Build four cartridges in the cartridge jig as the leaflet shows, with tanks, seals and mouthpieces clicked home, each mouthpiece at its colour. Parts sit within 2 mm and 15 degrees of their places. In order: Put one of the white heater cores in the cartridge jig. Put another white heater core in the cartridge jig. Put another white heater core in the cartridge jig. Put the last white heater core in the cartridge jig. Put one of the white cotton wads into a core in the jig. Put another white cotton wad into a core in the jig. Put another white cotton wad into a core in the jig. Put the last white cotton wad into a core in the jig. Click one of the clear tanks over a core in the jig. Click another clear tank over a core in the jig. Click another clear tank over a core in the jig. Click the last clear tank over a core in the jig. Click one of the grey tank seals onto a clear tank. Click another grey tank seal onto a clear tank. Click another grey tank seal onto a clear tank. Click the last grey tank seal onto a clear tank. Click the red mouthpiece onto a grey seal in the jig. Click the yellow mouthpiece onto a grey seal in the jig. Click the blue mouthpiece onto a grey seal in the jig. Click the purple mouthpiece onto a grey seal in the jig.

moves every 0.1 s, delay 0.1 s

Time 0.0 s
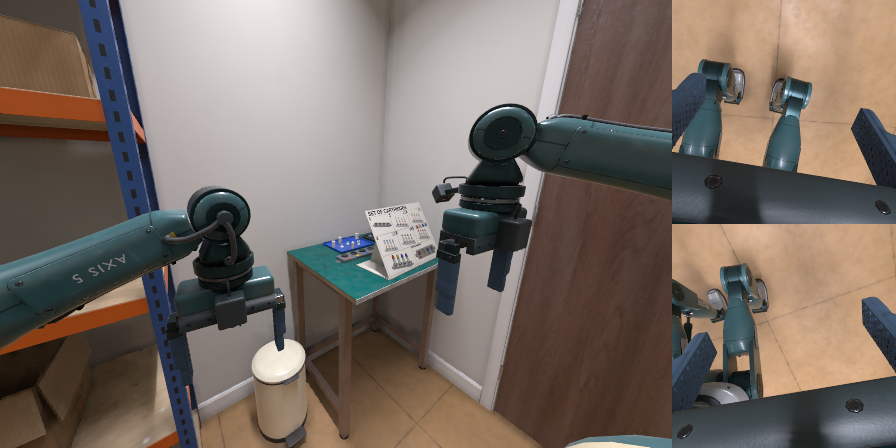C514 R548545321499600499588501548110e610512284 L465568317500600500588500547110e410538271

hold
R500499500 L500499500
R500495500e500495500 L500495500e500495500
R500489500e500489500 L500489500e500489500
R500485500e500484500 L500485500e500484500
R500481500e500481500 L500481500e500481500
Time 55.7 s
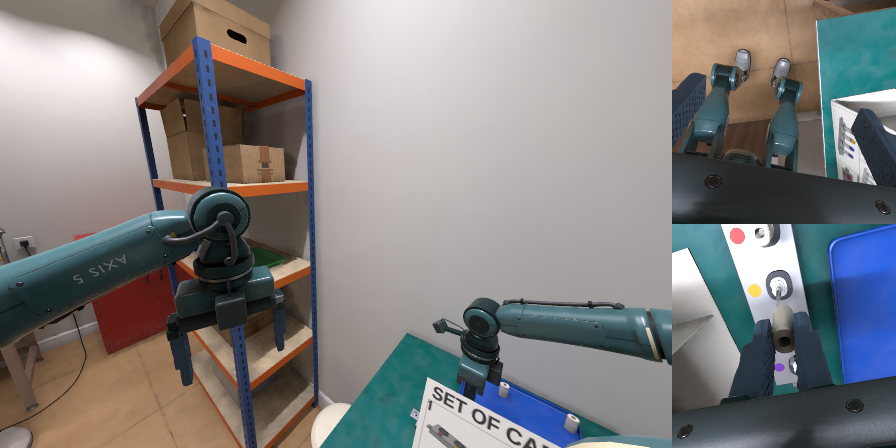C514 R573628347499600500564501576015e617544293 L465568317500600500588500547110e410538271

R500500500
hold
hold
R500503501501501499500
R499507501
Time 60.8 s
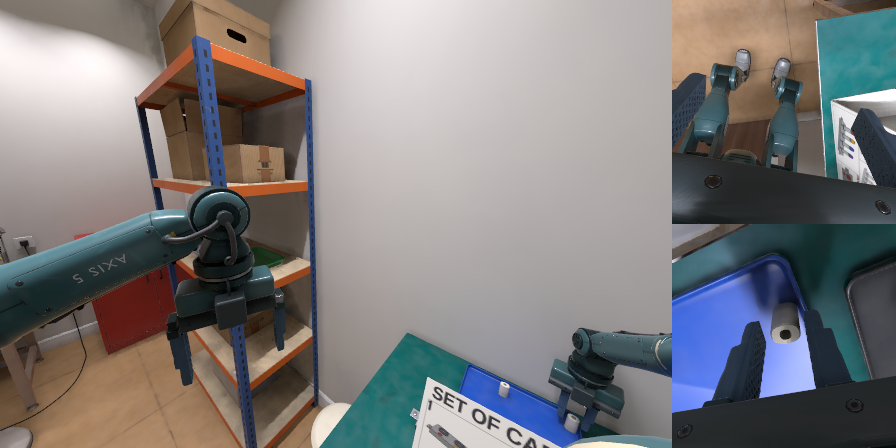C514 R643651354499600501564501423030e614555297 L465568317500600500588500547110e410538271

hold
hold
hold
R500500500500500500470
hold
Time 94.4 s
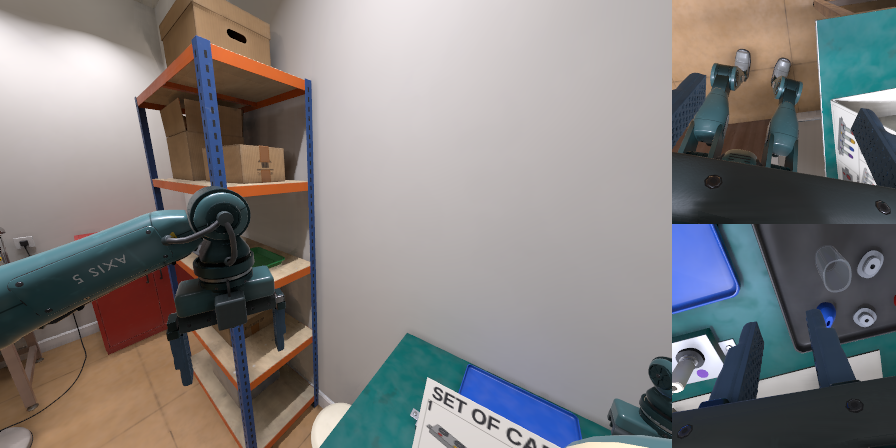C514 R634635315496600498572501431034e617520275 L465568317500600500588500547110e410538271

R517517492
R508511497
hold
R500500499500500499500
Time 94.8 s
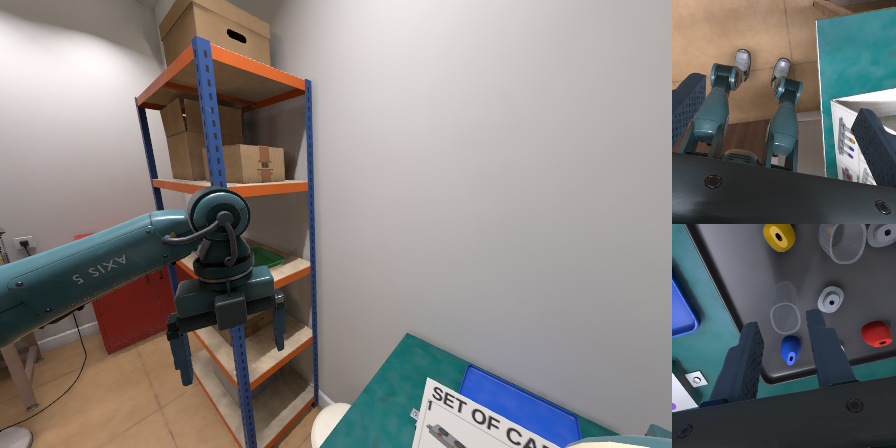C514 R643641311499600500572501430034e619525274 L465568317500600500588500547110e409538271

hold
hold
R500508501
R500516501500501500500
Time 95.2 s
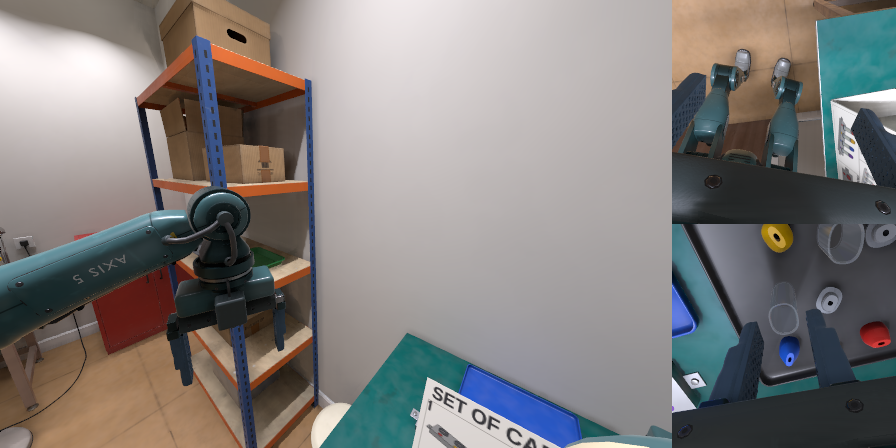C514 R643641311499600500572501430034e619524274 L465568317500600500588500547110e410538271

R500517501
R500513500
R500507500
hold
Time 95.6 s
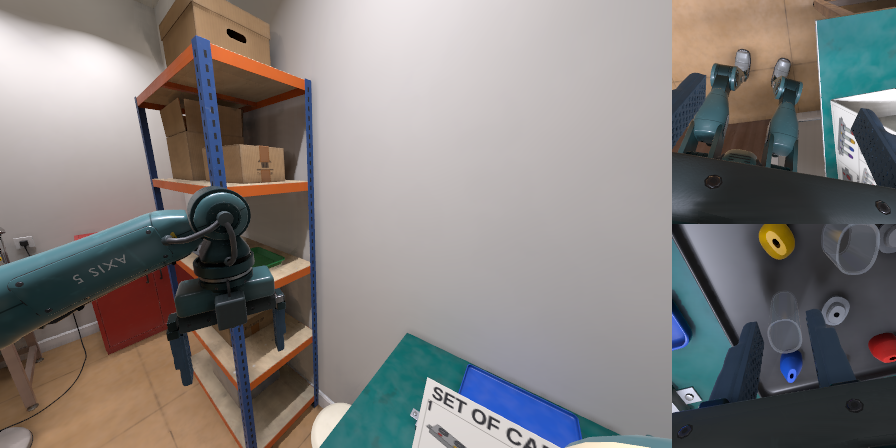C514 R643647311499600500571501430034e620529277 L465568317500600500588500547110e410538271

R500500500
hold
R500500500500500500466
hold
hold
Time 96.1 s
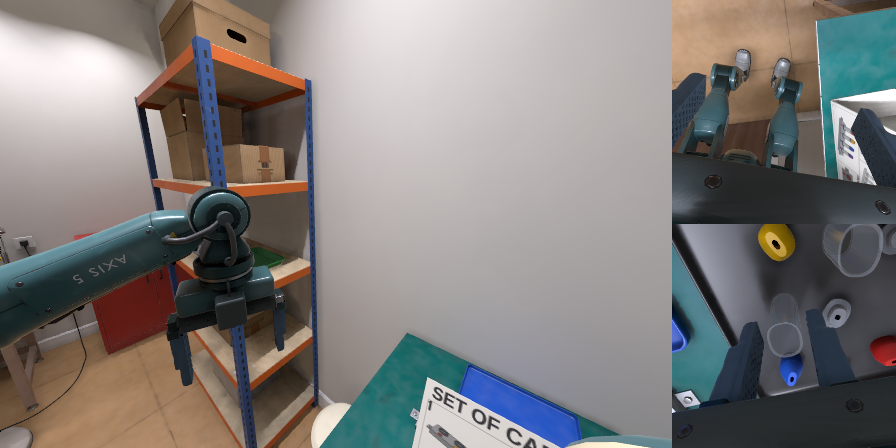C514 R643648311499600500571501430032e620530277 L465568317500600500588500547110e410538271

hold
hold
hold
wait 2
R494485503500507500500
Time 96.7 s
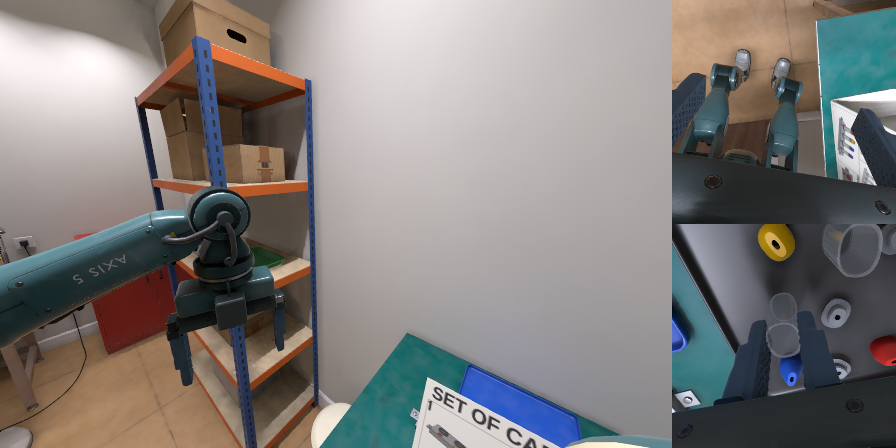C514 R643648311499600500571501430021e620530277 L465568317500600500588500547110e410538271

R487472506500514500500
R476471510500521500500
R465476516500527500500
R459481520500530500500
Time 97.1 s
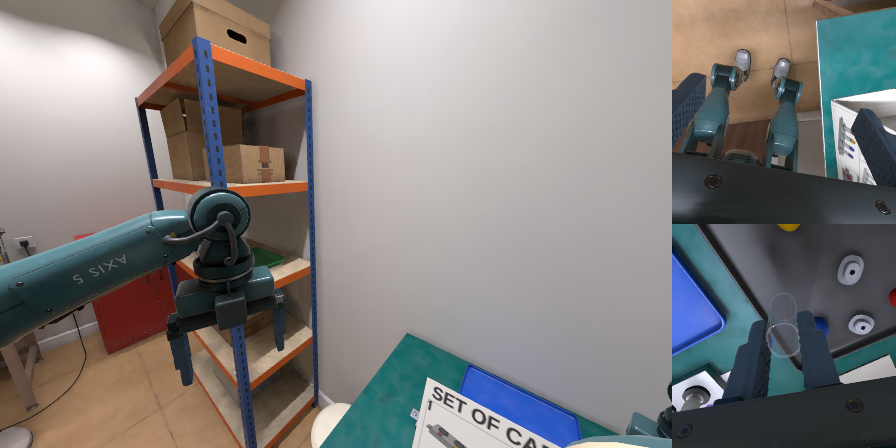C514 R635637315500600501551501414021e617521277 L465568317500600500588500547110e410538271

R457484520500530500500e478476524
R457484520500530501500e475478526
R457484520500530501500e474480524
R457485520500530501500e475483520
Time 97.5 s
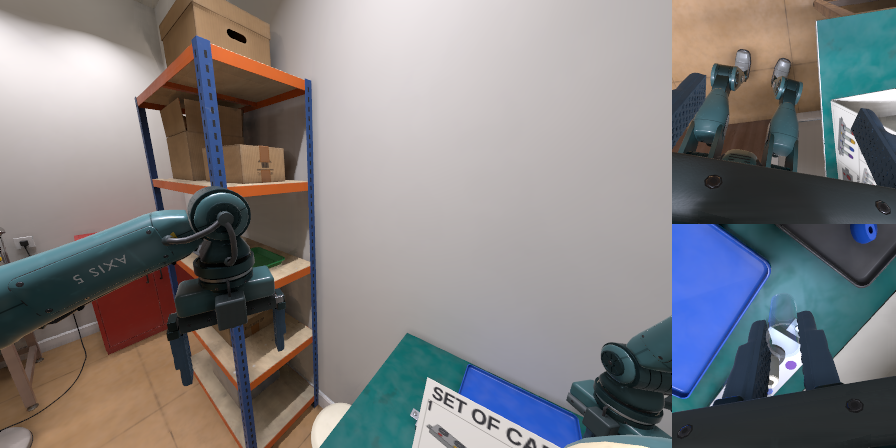C514 R616630323500600500508500400021e607510287 L465568317499600500588500547110e410538271

R456485520500530501500e479486514
R456485520500530501500e484489509
R457488520500531500500e486492509
R460496518500530500500e484497516
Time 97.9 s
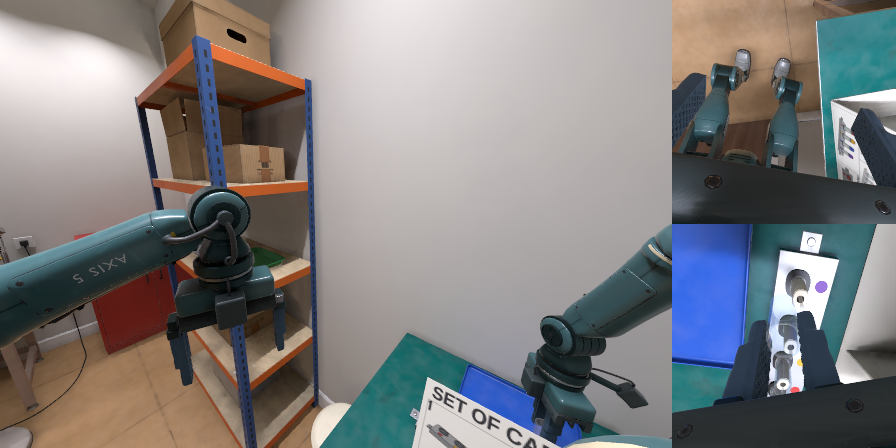C514 R597623332499600499463499407021e597503295 L465568317499600500588500547110e410538271

R464505517500527501500
R478515510501517501500
R493521503
R500514500
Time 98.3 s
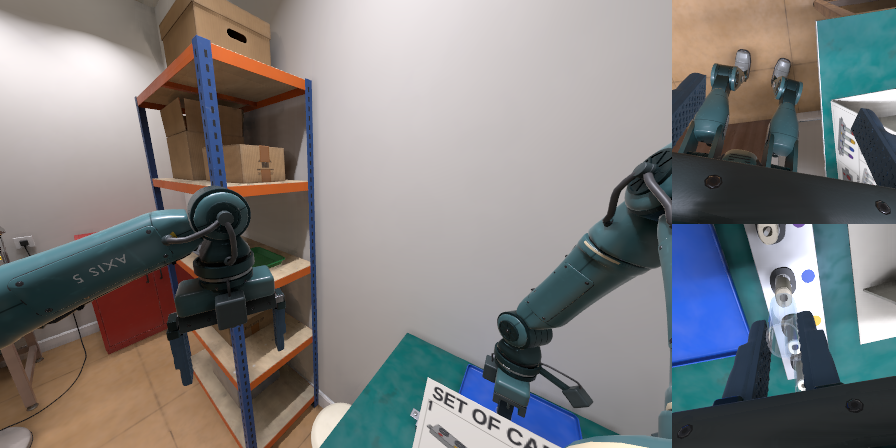C514 R584627337499600499435499424021e589504303 L465568317500600500588500547110e410538271

hold
R501500500
hold
R500501500
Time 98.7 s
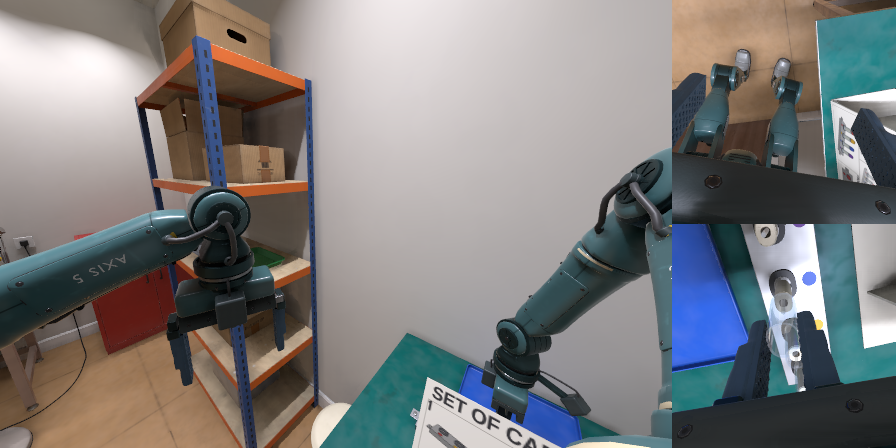C514 R584629337499600500435499424021e590506306 L465568317500600500588500547110e410538271

R500505500499501500500
R500509500
R500512501
R500515501
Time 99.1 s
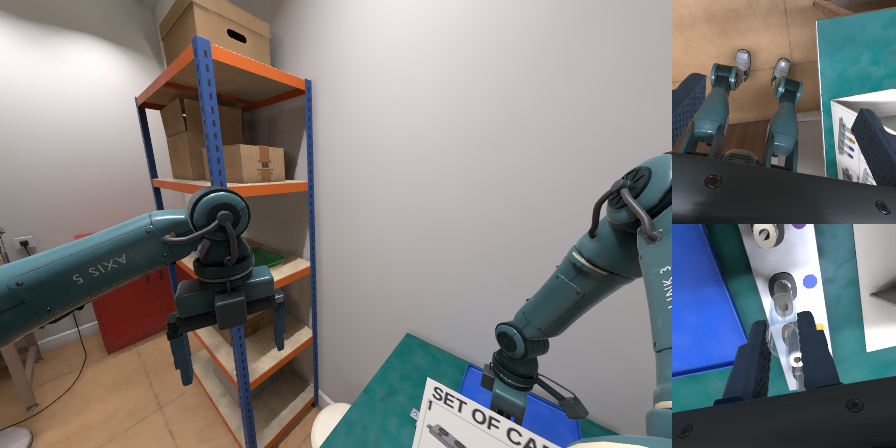C514 R584632337499600499435498424021e589508307 L465568317500600500588500547110e410538271

R500517500
R500518500
R500516499
R500513500
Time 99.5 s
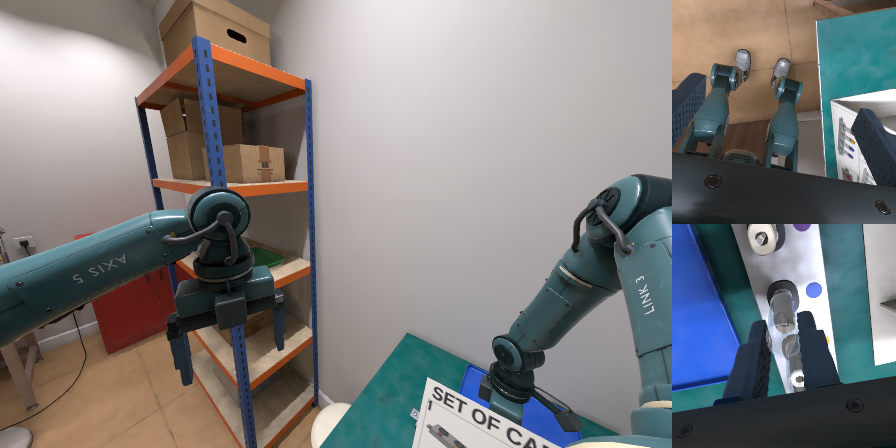C514 R584640337499600499435498424021e589513312 L465568317500600500588500547110e410538271

R500510500
R499508500
R500506500
R500506500
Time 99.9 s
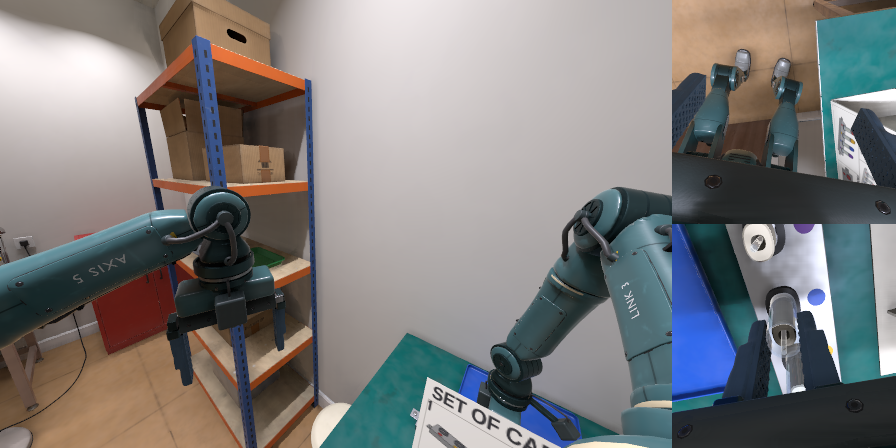C514 R584643337499600499435499424021e589517315 L465568317500600500588500547110e410538271

hold
hold
R500501500
R500497500
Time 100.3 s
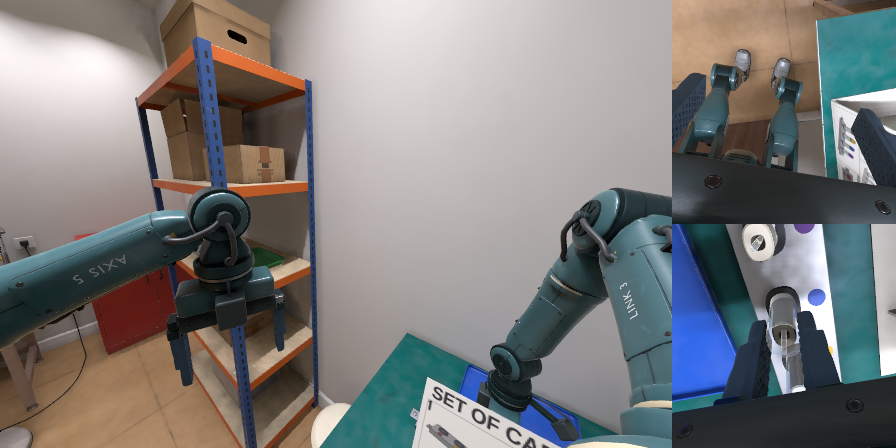C514 R584643338499600499435499424021e589517315 L465568317500600500588500547110e410538271

hold
hold
hold
hold
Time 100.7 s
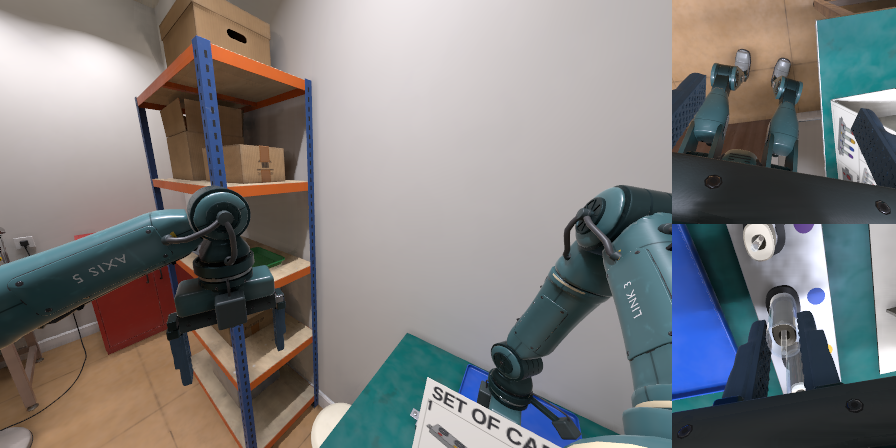C514 R584643337499600499435499424021e589516314 L465568317500600500588500547110e410538271

R500501500
R500502500
hold
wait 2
R500500500500500500515
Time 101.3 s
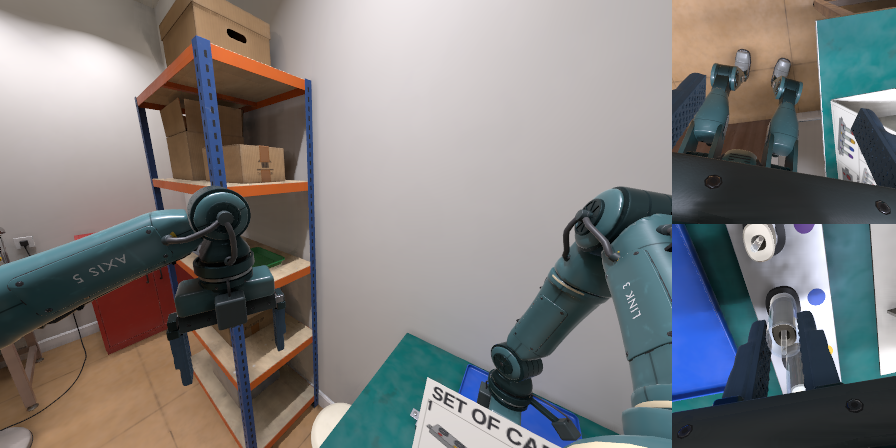C514 R584643337499600499435499424021e589517314 L465568317500600500588500547110e410538271

R499500500500500500508
hold
R500500500
hold
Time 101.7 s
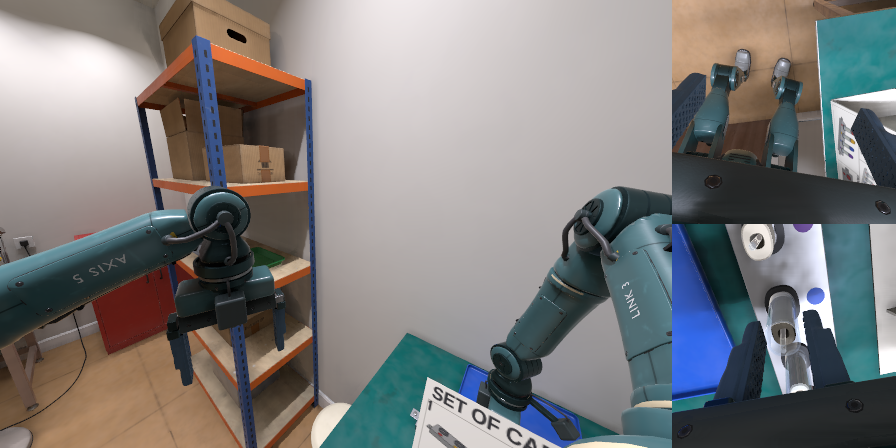C514 R584643337499600499435499424029e589517314 L465568317500600500588500547110e410538271

hold
R504485499500496500503
R510471497500491500500
R521473492500486500500
R532483488500483500500
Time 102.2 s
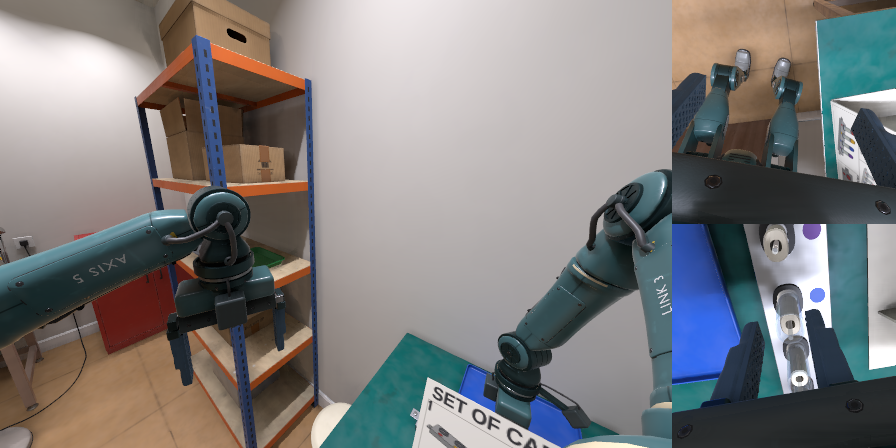C514 R587635337499600500442499418032e592512309 L465568317500600500588500547110e410538271

R538493486500482500500
R540498485500481499500
R540501484499481499500
R540501485499482500500
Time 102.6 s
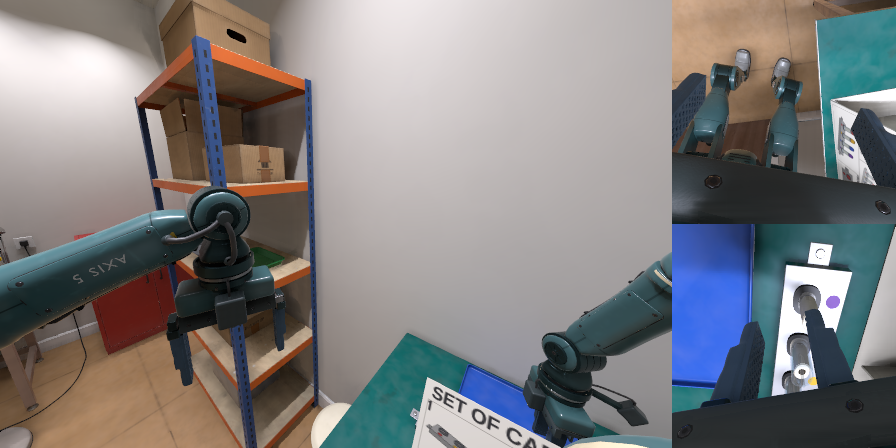C514 R604632330499600500467500405032e603511296 L465568317500600500588500547110e410538271

R540502485500482500500
R540502485500482499500
R540502485500482499500
R540502485500481500500
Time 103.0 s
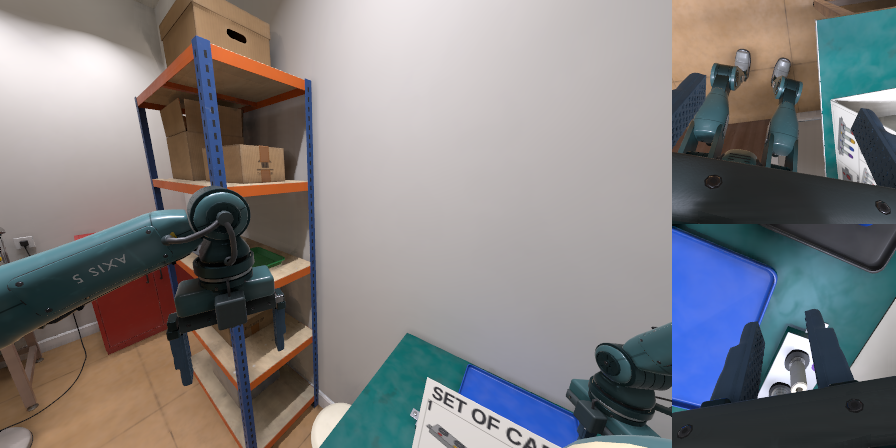C514 R622633324499600500494500400032e611515285 L465568317500600500588500547110e410538271

R540502485500481500500
R540502485500482500500
R540502485500482500500
R539502486500481500500
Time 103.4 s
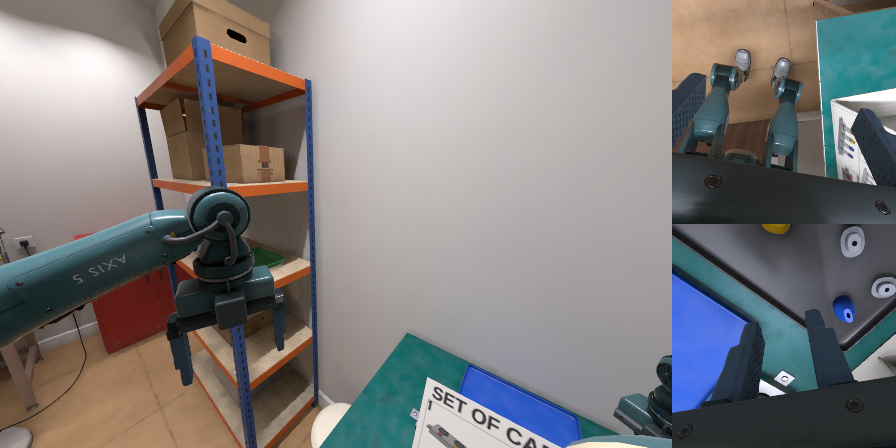C514 R640634317499600500522500403032e617520276 L465568317500600500588500547110e410538271

R539504486500481499500
R538508486500482499500
R529513489500485500500
R519516493500488500500
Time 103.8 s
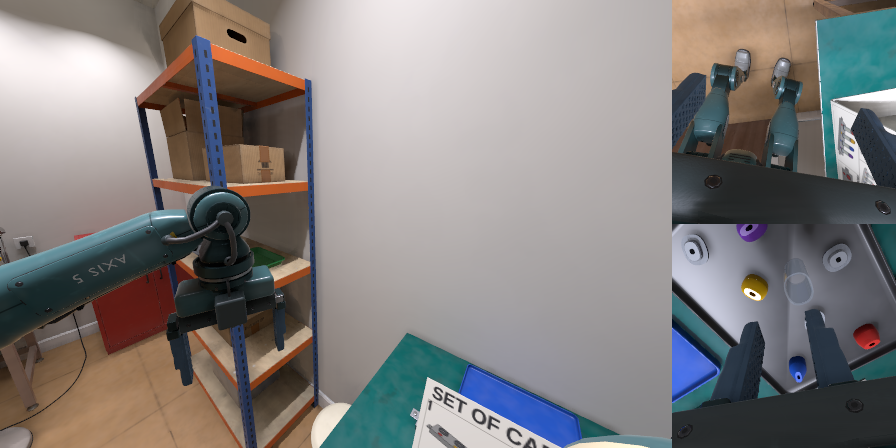C514 R656637311499600500548501412032e621528271 L465568317500600500588500547110e410538271

R509511497500493500500
R503503499
hold
R500500500
R500502500
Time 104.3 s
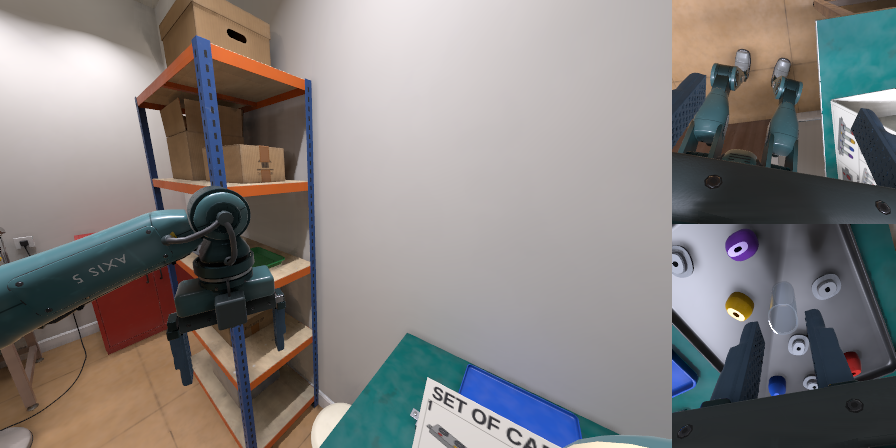C514 R660640310499600500555501417032e622533271 L465568317500600500588500547110e410538271

R500509501
R500516502
R500516501
R500513500
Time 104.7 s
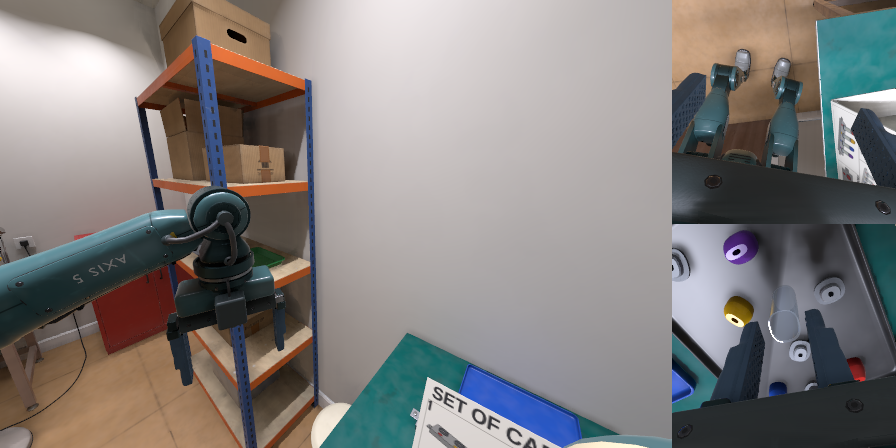C514 R660644311499600501555501417032e623536273 L465568317500600500588500547110e410538271

hold
R500502500
hold
hold
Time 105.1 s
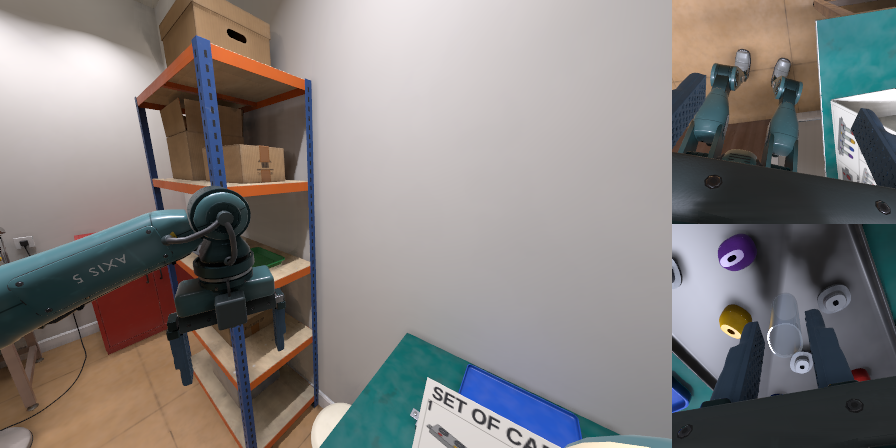C514 R660648310499600500555501417032e623538274 L465568317500600500588500547110e410538271

R500500500500500499468
hold
hold
hold
hold
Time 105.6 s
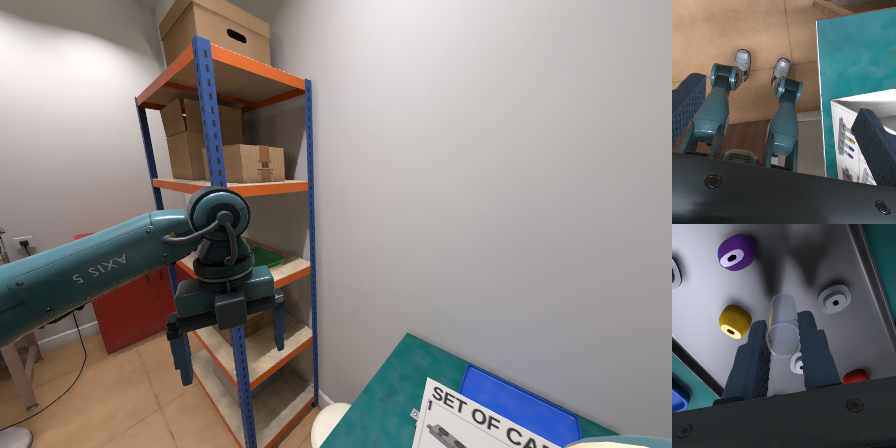C514 R660648311500600500555501417022e623538274 L465568317500600500588500547110e410538271

hold
R495486501500493501500
R488473503500485501500
R476472506500477500500
R466478509500471500500e495476491
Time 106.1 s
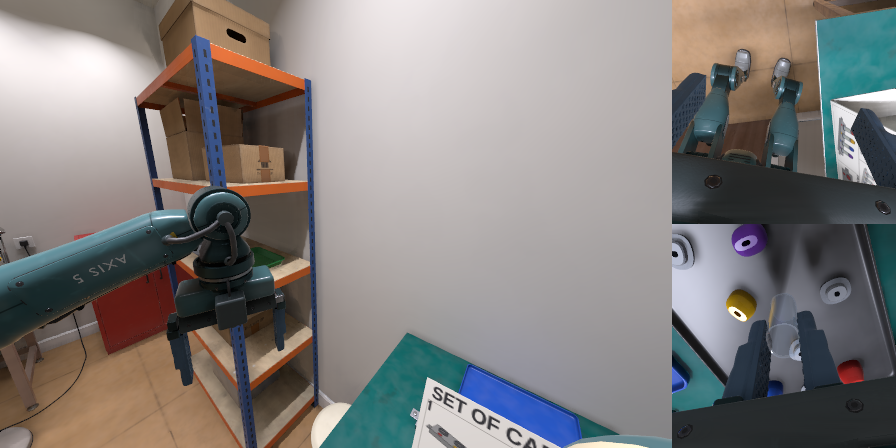C514 R657642311499600500564501423021e622533271 L465568317499600500588500547110e410538271

R462484511500469500500e494479495
R461486512500468501500
R460487511500469501500
R460487511500469500500
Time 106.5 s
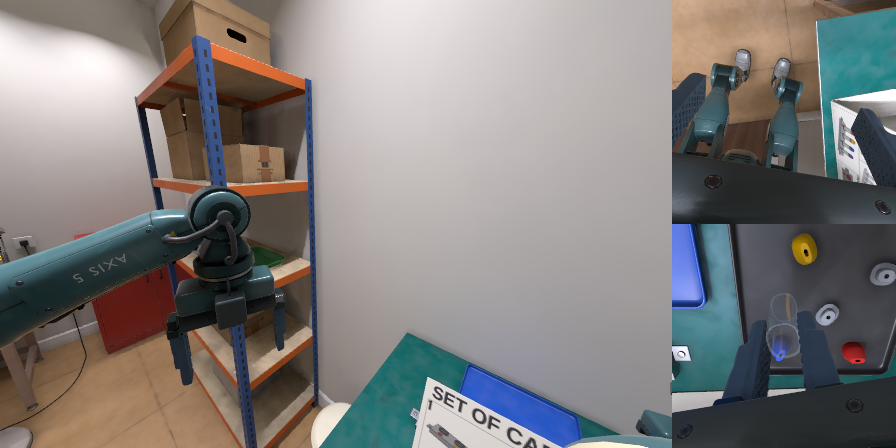C514 R641633315499600500592501461021e620524268 L465568317500600500588500547110e410537271

R460488512500469500500
R460488512500469501500
R460488511499468501500
R460487511499468500500
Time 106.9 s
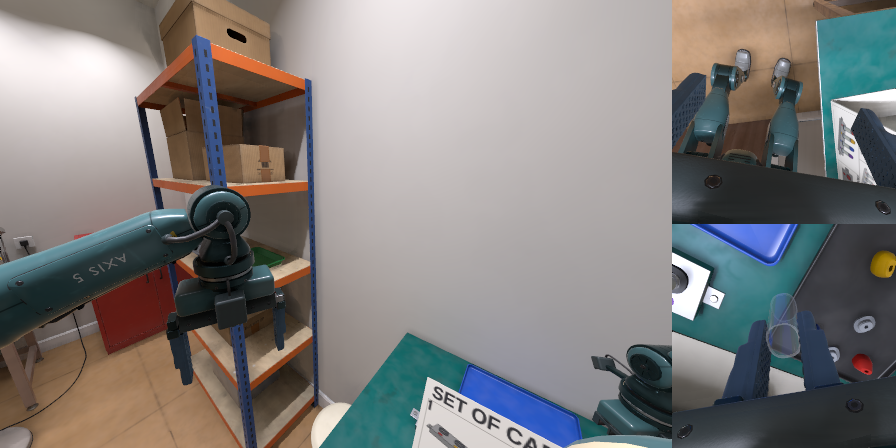C514 R623628320499600500600501508021e618519267 L465568317500600500588500547110e410537271

R460488511500469500500
R460491511500469501500
R461498511500469501500
R465506510500471500500
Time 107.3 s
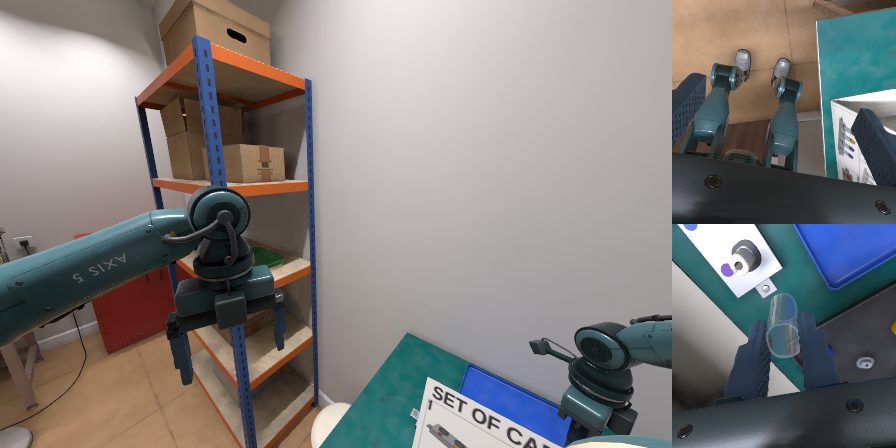C514 R606622325499600499584501554021e618519269 L465568317500600500588500547110e410537271

R478516506500482500500
R492521502
R500515500500499500500
hold
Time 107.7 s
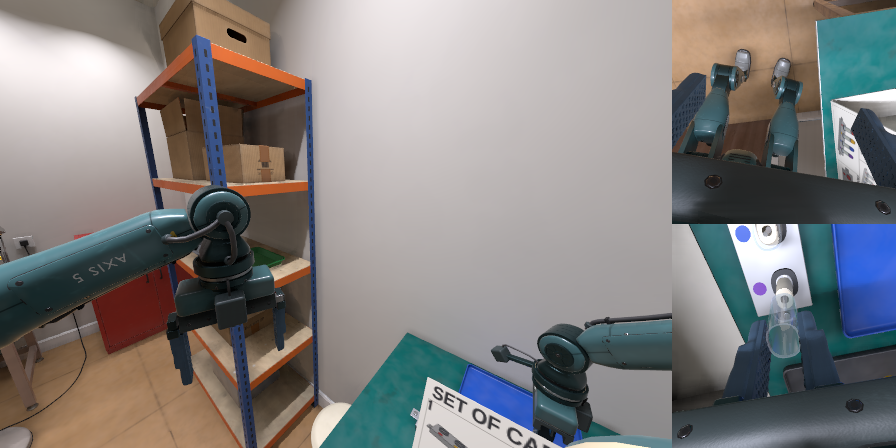C514 R595628328500600499565501576021e619524276 L465568317500600500588500547110e410537271

hold
hold
R500503500500500501500
R500507500501500501500
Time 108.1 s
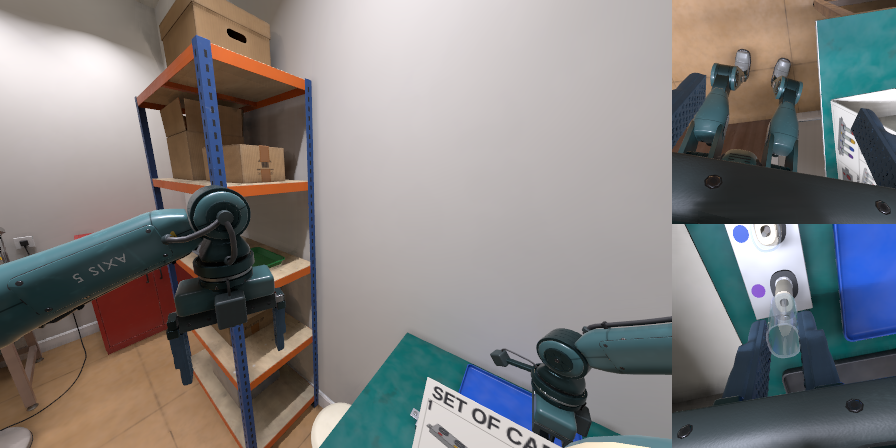C514 R596630328500600499565501576021e619525276 L465568317500600500588500547110e410538271

R500512500
R499515500
R500517500
R500518500
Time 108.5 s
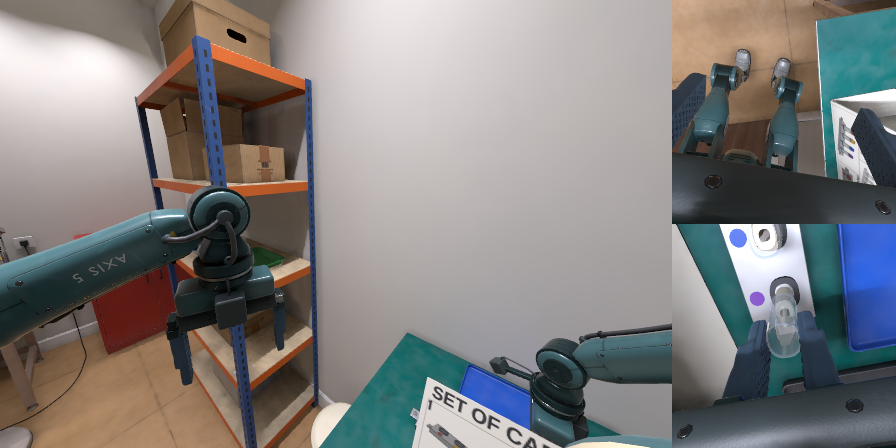C514 R595635328499600500565501576021e619527279 L465568317500600500588500547110e410538271

R500516500
R500512500
R500510499
R500508500
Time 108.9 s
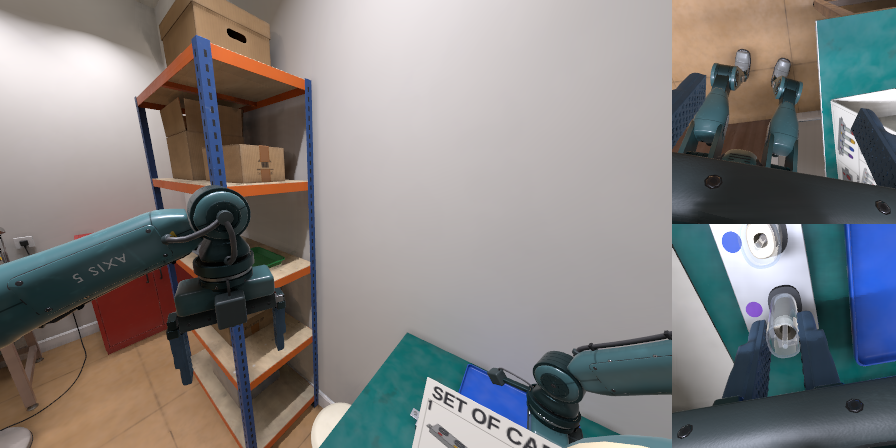C514 R595642328499600500565501576021e619531282 L465568317500600500588500547110e410538271

R500507501
R499506500
hold
R499505500
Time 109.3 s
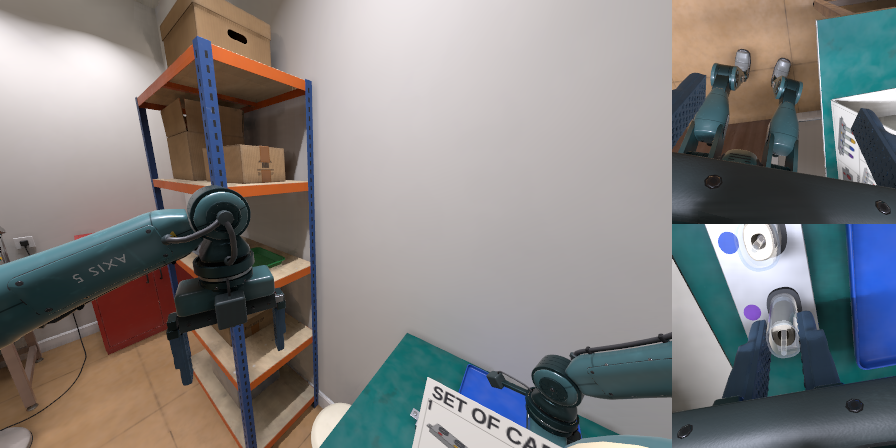C514 R596643328499600500565500576021e619532284 L465568317500600500588500547110e410538271

R499501500
R499497500
R499496500
hold
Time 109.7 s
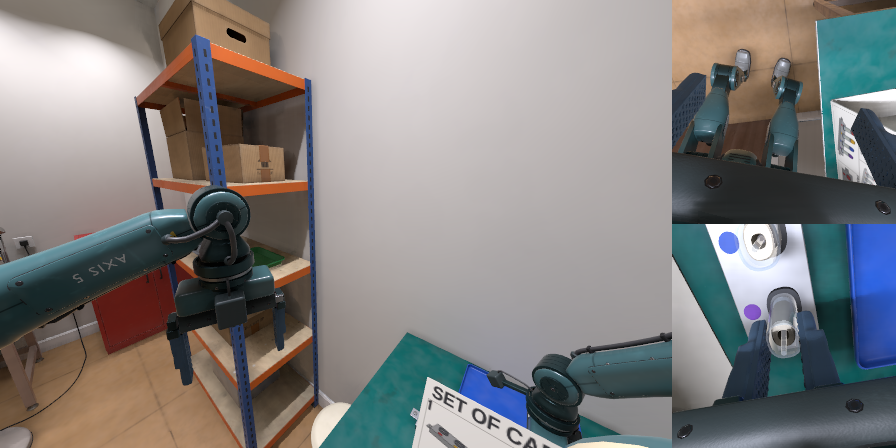C514 R595642327499600500565500576021e619531283 L465568317500600500588500547110e409538271

hold
hold
R499501500
R499503500
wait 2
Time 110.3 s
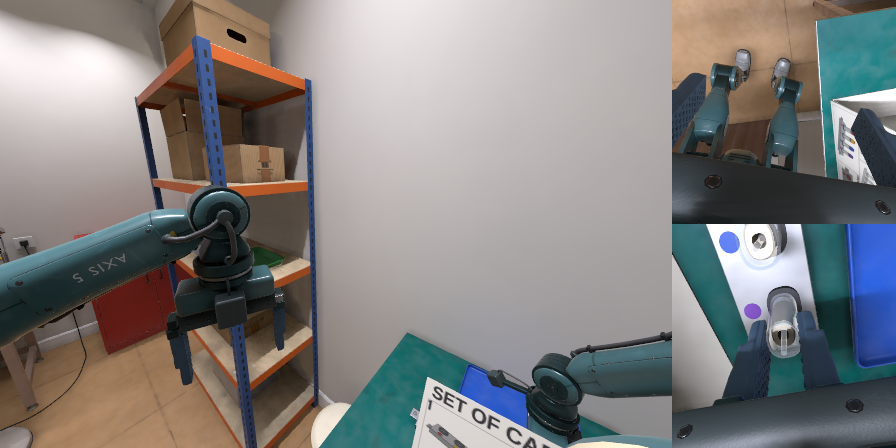C514 R595643328499600500565500576021e619531283 L465568317500600500588500547110e410537271

hold
R499501500500500501514
R499501500500500501508
hold
